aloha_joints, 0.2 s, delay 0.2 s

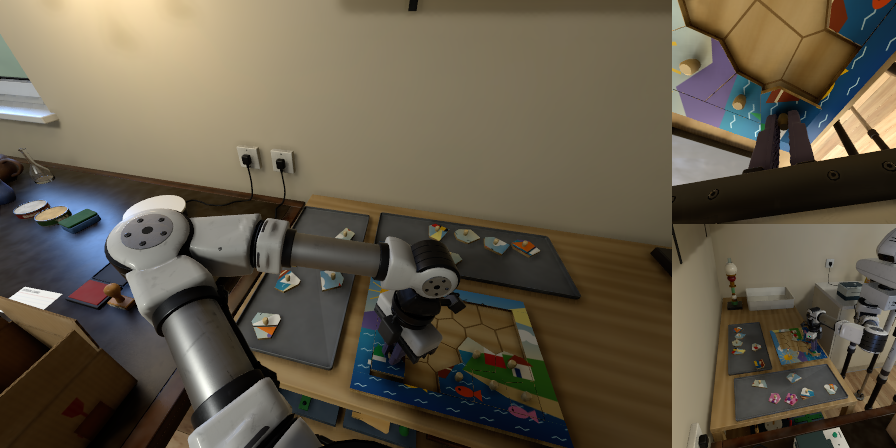R joints -58 103 87 141 76 89 -31, 515 -46 51, -9 12 -99, -79 -62 0, 11. Torso joints 557. Base. Camera 255 15 560, 77 14 -62, 18 -98 0
[-1.012, 1.797, 1.526, 2.467, 1.322, 1.549, -0.533, 0.10, 0.557, 0.000, 0.000, 0.000]

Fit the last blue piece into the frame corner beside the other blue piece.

[-1.009, 1.787, 1.553, 2.471, 1.349, 1.536, -0.537, 0.00, 0.557, 0.000, 0.000, 0.000]
